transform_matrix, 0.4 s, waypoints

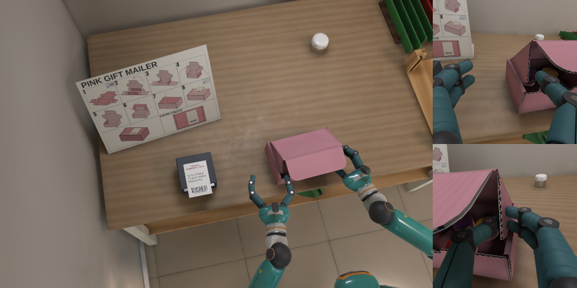R 539 -202 904, 98 9 -16, 9 -100 -4, 0, tips 0 -8 145, 12 8 146, -12 8 146. L 520 50 932, 93 -31 -18, -31 -95 2, 89, tips 0 54 146, 12 -53 147, -12 -53 147. Base. Camera 281 317 2146, 32 -12 -94, -35 -94 0
right matrix: 0.165 0.086 0.983 0.539 -0.027 -0.995 0.092 -0.202 0.986 -0.041 -0.162 0.904; gripper: 0.000; thumb: 0.000 -0.008 0.145; index: 0.012 0.008 0.146; middle: -0.012 0.008 0.146
left matrix: 0.175 -0.312 0.934 0.520 -0.037 -0.950 -0.310 0.050 0.984 0.020 -0.178 0.932; gripper: 0.089; thumb: 0.000 0.054 0.146; index: 0.012 -0.053 0.147; middle: -0.012 -0.053 0.147
base: 0.000 0.000 0.000

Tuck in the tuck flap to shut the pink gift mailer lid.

right matrix: 0.169 0.087 0.982 0.539 -0.028 -0.995 0.092 -0.201 0.985 -0.043 -0.166 0.903; thumb: 0.000 0.000 0.141; index: 0.012 0.003 0.144; middle: -0.012 -0.001 0.142
left matrix: 0.244 -0.613 0.751 0.531 -0.200 -0.790 -0.579 0.059 0.949 -0.009 -0.316 0.967; gripper: 0.090; index: 0.012 -0.053 0.146
